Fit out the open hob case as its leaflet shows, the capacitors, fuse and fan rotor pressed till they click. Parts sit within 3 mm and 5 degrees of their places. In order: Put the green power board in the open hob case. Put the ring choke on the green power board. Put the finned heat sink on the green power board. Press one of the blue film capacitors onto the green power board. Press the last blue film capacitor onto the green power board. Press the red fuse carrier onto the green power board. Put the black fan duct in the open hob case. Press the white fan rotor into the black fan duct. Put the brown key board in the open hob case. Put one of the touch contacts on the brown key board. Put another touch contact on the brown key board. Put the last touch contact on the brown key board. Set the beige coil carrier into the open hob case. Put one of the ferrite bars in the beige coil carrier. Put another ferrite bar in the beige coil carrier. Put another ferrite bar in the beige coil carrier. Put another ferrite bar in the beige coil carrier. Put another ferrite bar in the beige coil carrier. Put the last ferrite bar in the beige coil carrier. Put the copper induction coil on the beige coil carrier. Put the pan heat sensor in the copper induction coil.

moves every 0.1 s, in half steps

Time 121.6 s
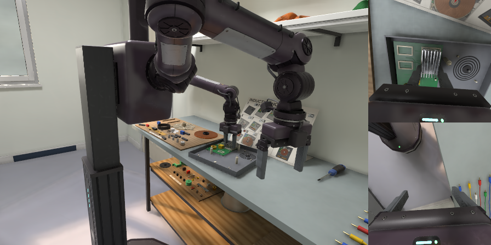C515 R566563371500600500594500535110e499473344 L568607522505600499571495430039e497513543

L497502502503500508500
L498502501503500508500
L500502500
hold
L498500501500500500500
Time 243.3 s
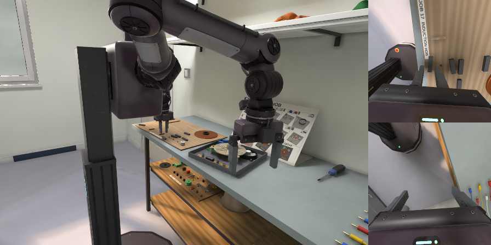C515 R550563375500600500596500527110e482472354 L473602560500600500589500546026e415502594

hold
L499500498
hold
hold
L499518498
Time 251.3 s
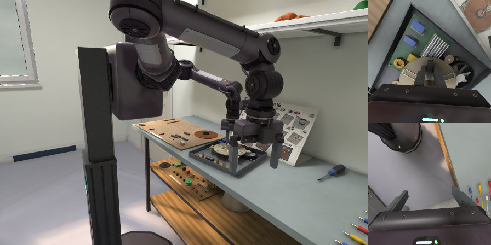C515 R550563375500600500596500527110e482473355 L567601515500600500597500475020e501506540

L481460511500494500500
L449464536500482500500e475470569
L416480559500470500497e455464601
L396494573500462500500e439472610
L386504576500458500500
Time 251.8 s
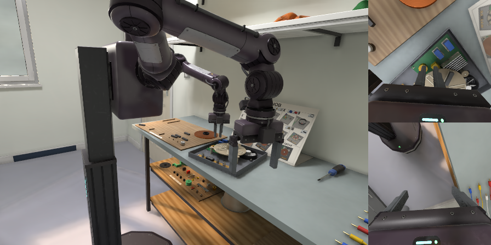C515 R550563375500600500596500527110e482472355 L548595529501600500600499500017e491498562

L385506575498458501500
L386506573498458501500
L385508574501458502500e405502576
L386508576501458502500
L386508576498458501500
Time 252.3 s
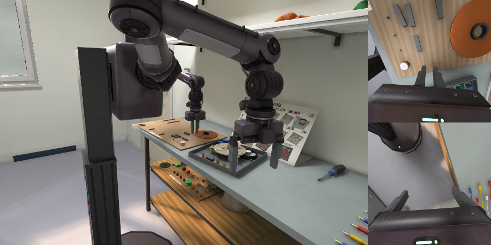C515 R550563375500600500596500527110e482473355 L517597549501600500592499540017e464499586

L386510576498460501500
L392514574500460500500e382506535
L400516567501462502500
L416514556501468502500
L433512544500476500500
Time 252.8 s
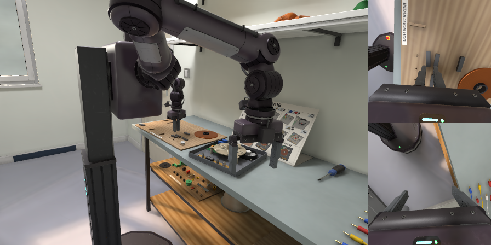C515 R550563375500600500596500527110e482472354 L491601567500600500573500568017e432502595

L452508533500484500500
L467506523500490500500
L483502511500494500500
L494500502
hold
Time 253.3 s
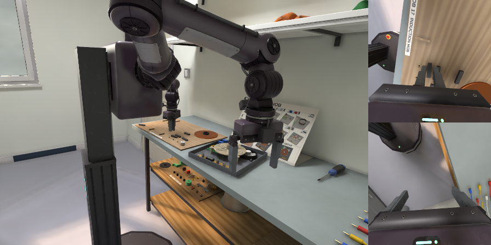C515 R550563375500600500596500527110e482472354 L485602571501600500568500573017e422503595

hold
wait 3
L500500500
hold
L499500498
hold
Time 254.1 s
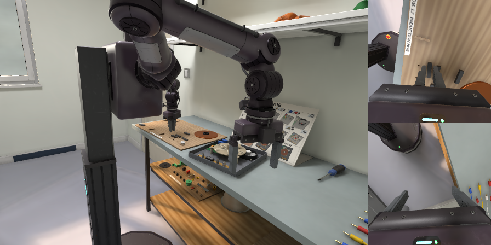C515 R550563375500600500596500527110e482472354 L486602571501600500568500573017e422503595

hold
L499516498
L500534500500502500500
L500538500
L498530501
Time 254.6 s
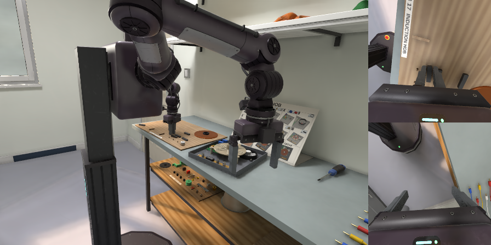C515 R550563375500600500596500527110e482472354 L486608571500600500569500573017e424505595

L497516500500500500500
hold
hold
L500498500500500500492
L500500500
hold
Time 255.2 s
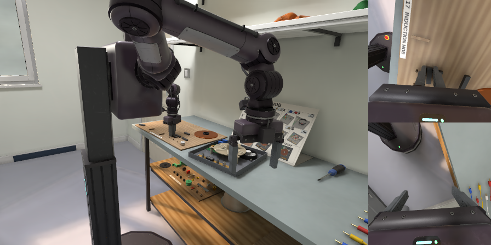C515 R550563375500600500596500527110e482472354 L486610571500600500569500573017e426506595

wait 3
L497498500500500500497
L497498500500500500497
L498498501500500500497
L498500501500500500497
L499500498500500500505
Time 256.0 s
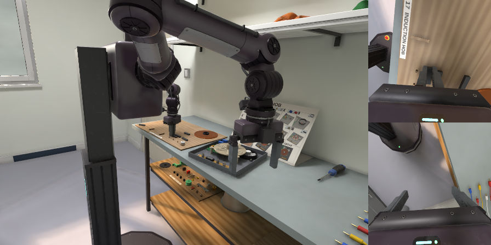C515 R550563375500600500596500527110e482472354 L486610571500600500569500573012e426506595

hold
hold
hold
L505480496500506497500e503486500
L516462491500514497500e510482502
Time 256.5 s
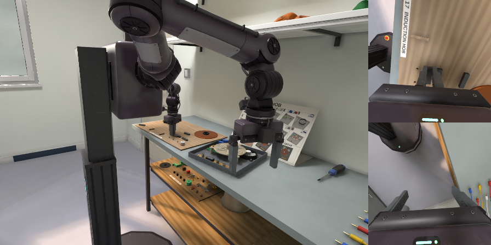C515 R550563375500600500596500527110e482472354 L487607570501600500571499570012e426504595

L543464476499536498500e543486501
L570474462497558497500e578488496
L589478453497568497500
L593480452498572494500
L592482451498572494500
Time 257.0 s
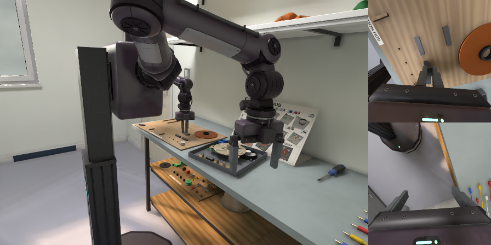C515 R551563375500600500596500527110e482472354 L508601559503600497598498520012e445501593

L590480452499572493500
L590480452498574491500e586482466
L590480452498574491500
L592480453499574490500
L590480452502572490500
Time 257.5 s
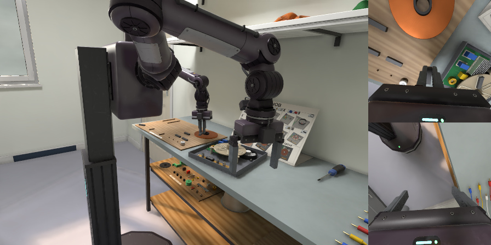C515 R551563375500600500596500527110e482472354 L534596546506600493588491452012e468497584

L590482452502572490500
L590484452501572489500
L586486456501570489500e566482433
L580488458501566489500e559488434
L568492463502556490500e549496440
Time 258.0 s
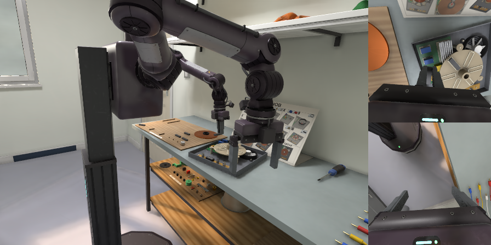C515 R551563375500600500596500527110e482472355 L558592533509599489540486409012e486493567

L552496472502544490500
L537496482502532493500
L522496489502520496500
L509496495500510497500
hold
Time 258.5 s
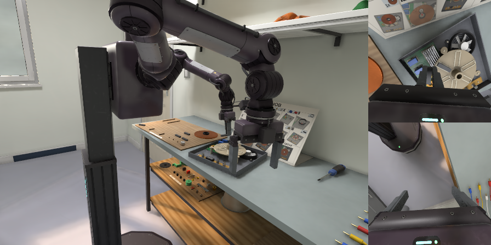C515 R550563375500600500596500527110e482472354 L566592529511599488518487403012e492493559

hold
hold
hold
hold
B500497501
B500489504
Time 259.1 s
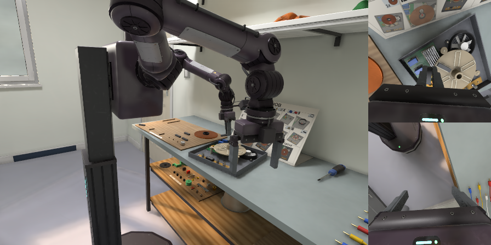C515 R551563375500600500596500527110e482472354 L566592529511599488518486403012e492493559

B501476507
B501465510
L504500492 B501456513
B501452514
B502452514
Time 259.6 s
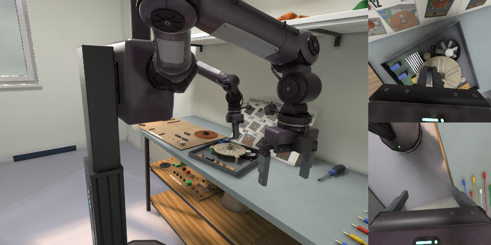C515 R567564361500600500595500531110e497472339 L575592515511599489523487404012e499493544

B502456514
B501463512
B500473509
B500484505
hold
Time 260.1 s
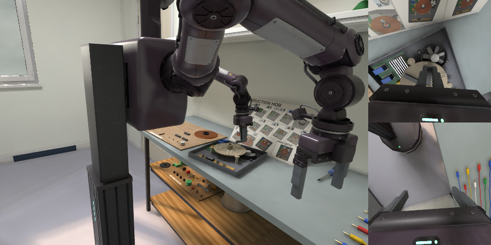C515 R578564352500600500594500535110e511472326 L582592507512599489526487404012e505493531

hold
hold
hold
hold
hold
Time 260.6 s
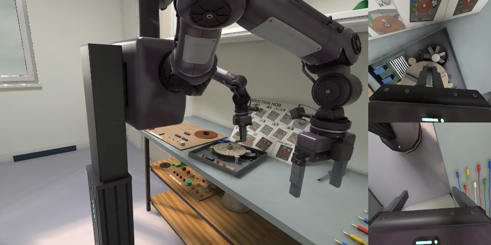C515 R578563353500600500594500535110e511472327 L581592507512599489526486404012e505493531

hold
hold
hold
L497508502
L497516502
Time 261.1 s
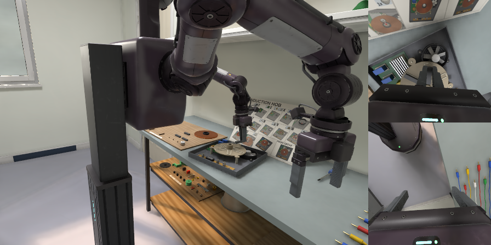C515 R578563353500600500594500535110e511472326 L581593508512599489526486404012e505493531

L496518501
L494514502
L495508504
hold
hold
hold
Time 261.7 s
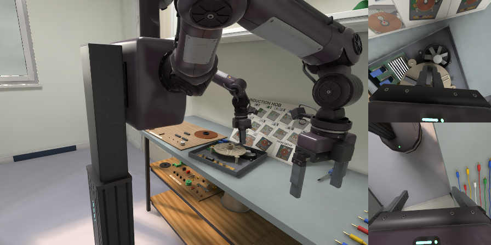C515 R578563353500600500594500535110e511472326 L581596508512599489526486404012e505495531

L497508500
L497518500
L497516500
L496508501
L494502502
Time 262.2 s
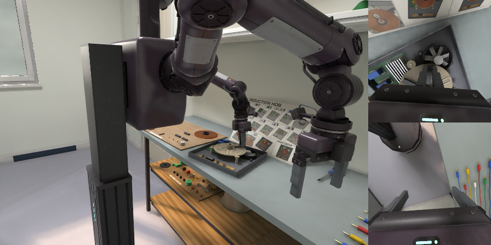C515 R578563352500600500594500535110e511472326 L581599508512599489526486404012e506497531

L492500503501500502500
L492500503508500504500
L493500500516500506500
L494502499516500508500
L496504498511500512500
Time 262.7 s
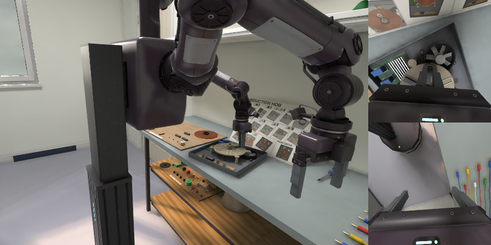C515 R578563352500600500594500534110e511472326 L580600508507600498526496404012e509496526

L496506498505500511500
L496504498501500509500
L497502500
L500502500
L500500500500500500500
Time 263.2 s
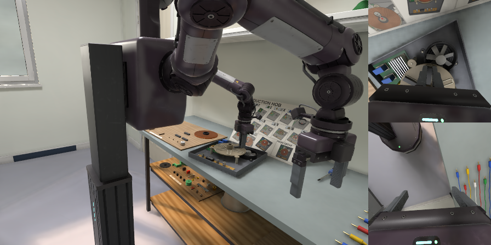C515 R578563352500600500594500535110e511472326 L580601508500600500527500404012e513498520

hold
hold
hold
L497502500500500500510
L497502500500500500508
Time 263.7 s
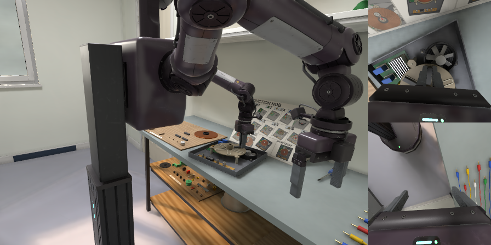C515 R578563352500600500594500535110e511472326 L581601508500600500527501404012e513498519

hold
hold
hold
hold
L496496501
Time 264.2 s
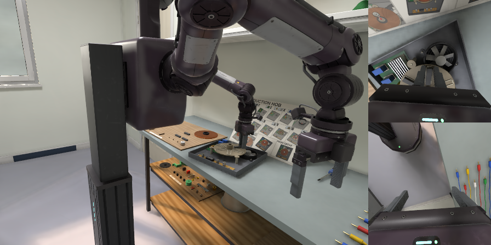C515 R578563352500600500594500535110e511472326 L581601508500600500527501404020e513499519

hold
hold
hold
L494482502500502500500
L484466509500506500500
L457464529499518498500
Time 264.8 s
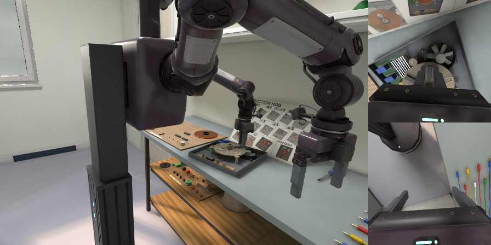C515 R578563352500600500594500535110e511472326 L580598508500600501525501403020e512496521

R496498501 L424476548499532498507
L402490563500542500500
L393502567500546500500e429476579
L393508567498548501500e418498581
L395508566498548501500e413506575
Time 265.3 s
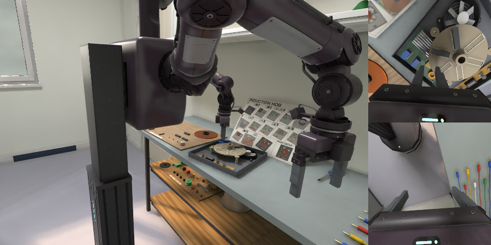C515 R578563353500600500594500535110e511472326 L555596525501600500487500401027e493487543

L393506567501548502500e408508567
L392506568501548502500e402512559
L392510568500548500500e393520553
L394510569500548500500e388526544
L401512564500544500500e396528530
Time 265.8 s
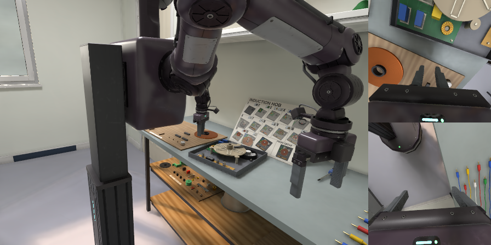C515 R578563352500600500594500535110e512472326 L526598543501600500444501417027e463491559

L411514557500540500500e404532520
L425514547501534502500e419530511
L439512539501528502500
L457508526498520501500
L473504517500512500500
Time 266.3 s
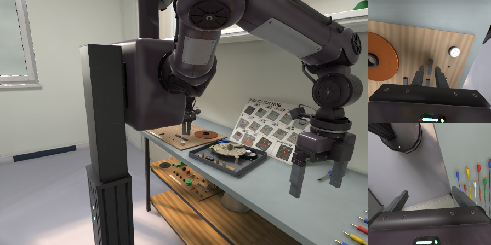C515 R578563353500600500594500535110e512472326 L507601555500600500423500437027e442497562

L486502508
L494500502500502500500
hold
hold
hold
hold
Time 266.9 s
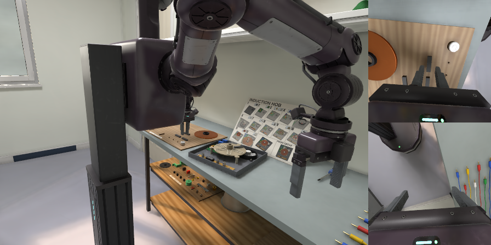C515 R578563353500600500594500535110e512472326 L506602556500600500421500439027e441498562

L500516500
L500534500e514520502
L497538500e511528502
L497530500e506526501
L497516500e503516500
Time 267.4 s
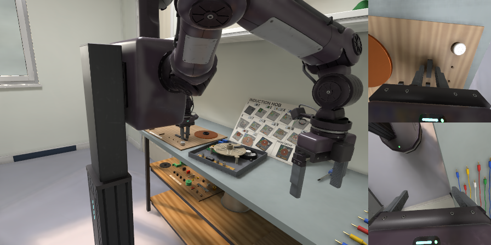C515 R578563353500600500594500535110e512472326 L506609556500600500421500439027e442502562

L497504500e500506500
hold
L497500500500500500482
hold
hold
hold
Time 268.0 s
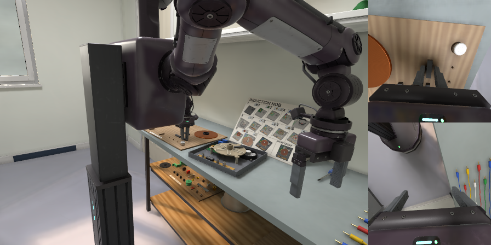C515 R578563353500600500594500535110e512472326 L506610556500600500421500439023e442503562

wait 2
L500498500
L500498500500500500497
L497498500500500500497
L497500500500500500497
L497500500500500500497
L499498498500500500505
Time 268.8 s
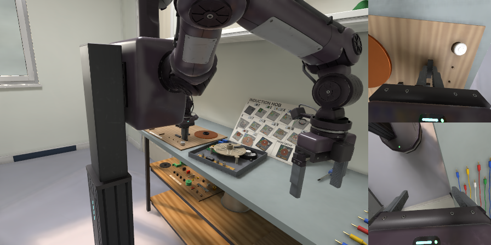C515 R578563353500600500594500535110e512472326 L506610556500600500421500439012e442503562

hold
hold
L498500501
hold
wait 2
L503480493502498499500
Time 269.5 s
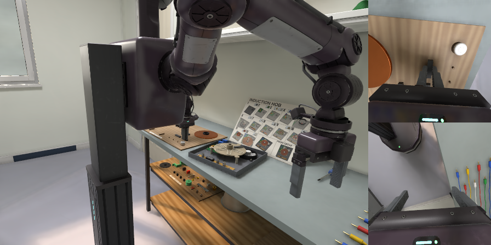C515 R578563353500600500594500535110e512472326 L506610556500600500421500439012e443503562

L512464482
L537462451500498497500
L560468420501496494500
L573474400501496494500
L580476395501496494500e595494488
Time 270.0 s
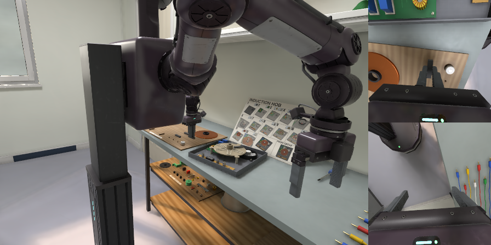C515 R578563353500600500594500534110e512472326 L518601541503600501423503436012e453501562

L585476399503494493500e604492480
Re503500500 L587474402501494492500e607494470
L591474407500494493500
L597476413500494493500
L601478417500494493500
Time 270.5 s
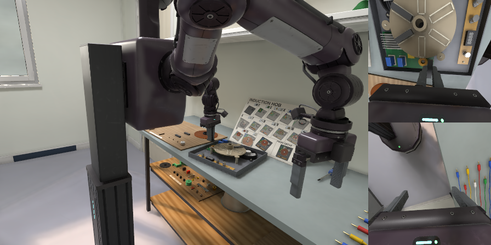C515 R578563352500600500594500535110e512472326 L541596517508600503426508433012e482500553

L604474422501496492500
L602476429501496492500
L592480436500496493500
L569500452501496494500
L547520469
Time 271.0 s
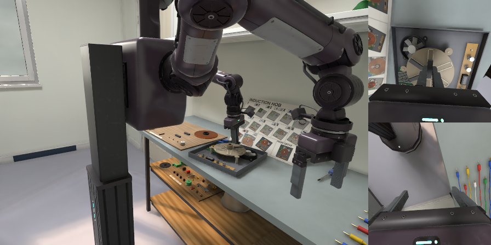C515 R578563352500600500594500534110e511472326 L570591496514599504430513429012e503501535

L522530486500498497500
L505528496
L496518501
hold
hold
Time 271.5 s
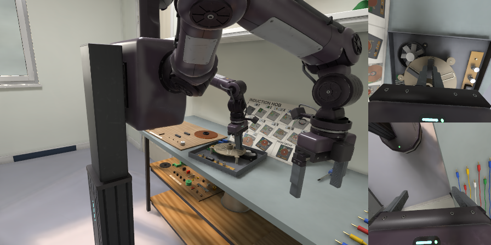C515 R578563353500600500594500535110e511472326 L573597494515599504431514429012e506504532

hold
L498506501
L498514501
L496514501
L496508501
